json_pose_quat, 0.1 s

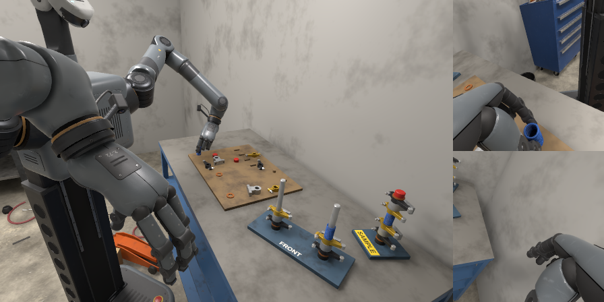R 548 -257 331, 0 0 -100, 100 0 0, 96, tips 17 -13 122, 29 106 123, 6 107 125, -18 107 121. L 181 466 71, -33 -7 -94, -38 92 7, 8, tips 16 -29 123, 25 -61 125, 6 -44 70, -13 -40 62. Base. Camera 743 -440 586, -38 81 -44, 90 44 3
{"right": {"position": [0.548, -0.257, 0.331], "rotation": [0.000, -0.707, -0.707, 0.001], "gripper": 0.096, "thumb": [0.017, -0.013, 0.122], "index": [0.029, 0.106, 0.123], "middle": [0.006, 0.107, 0.125], "ring": [-0.018, 0.107, 0.121]}, "left": {"position": [0.181, 0.466, 0.071], "rotation": [0.173, 0.199, -0.965, -0.001], "gripper": 0.008, "thumb": [0.016, -0.029, 0.123], "index": [0.025, -0.061, 0.125], "middle": [0.006, -0.044, 0.070], "ring": [-0.013, -0.040, 0.062]}, "base": [0.000, 0.000, 0.000]}

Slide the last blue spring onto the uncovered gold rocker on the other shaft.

{"right": {"position": [0.548, -0.258, 0.331]}, "left": {"position": [0.209, 0.451, 0.107], "rotation": [0.173, 0.245, -0.954, 0.008], "gripper": 0.000, "thumb": [0.018, -0.038, 0.122], "index": [0.024, -0.051, 0.122], "middle": [0.006, -0.044, 0.068], "ring": [-0.013, -0.040, 0.060]}}
